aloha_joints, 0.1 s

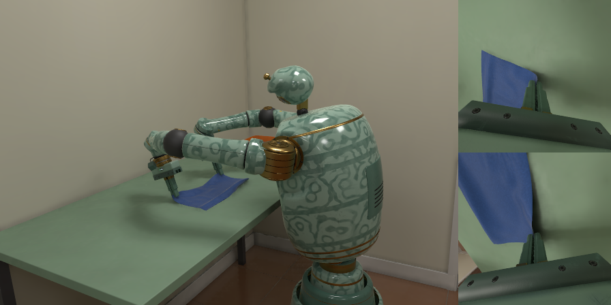R joints 110 19 -103 62 154 -121 -7, 577 -149 28, -33 -1 -94, 94 1 -33, 2. L joints 115 19 -112 62 158 -115 -13, 580 158 29, -34 -1 -94, 94 1 -34, 2. Torso joints 205. Base. Camera -395 1278 548, 53 -82 -24, -85 -53 -5
[2.002, 0.330, -1.955, 1.077, 2.760, -2.002, -0.228, 0.02, 1.926, 0.330, -1.799, 1.080, 2.690, -2.114, -0.125, 0.02, 0.205, 0.000, 0.000, 0.000]

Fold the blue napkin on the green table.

[1.972, 0.319, -1.912, 1.032, 2.753, -2.048, -0.216, 0.00, 1.917, 0.308, -1.801, 1.030, 2.701, -2.133, -0.140, 0.00, 0.203, 0.000, 0.000, 0.000]
